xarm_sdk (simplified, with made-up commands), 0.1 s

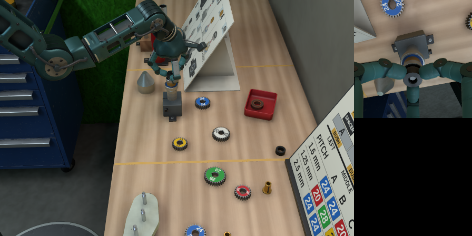R 583 33 134, -1 1 -100, -94 -34 1, 20, tips 0 -19 135, 16 9 136, -16 9 136. Base. Camera 182 -833 858, 32 66 -68, 89 -46 -3
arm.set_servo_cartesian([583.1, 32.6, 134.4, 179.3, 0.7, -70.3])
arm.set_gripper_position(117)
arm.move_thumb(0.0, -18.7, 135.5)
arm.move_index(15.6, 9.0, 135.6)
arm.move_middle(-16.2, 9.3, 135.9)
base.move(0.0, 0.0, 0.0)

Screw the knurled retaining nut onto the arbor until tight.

arm.set_servo_cartesian([583.5, 32.5, 135.3, 180.3, 0.0, -76.3])
arm.set_gripper_position(33)
arm.move_thumb(0.0, -11.8, 130.5)
arm.move_index(4.7, 3.1, 127.9)
arm.move_middle(-5.2, 2.4, 128.0)
base.move(0.1, 0.0, 0.0)
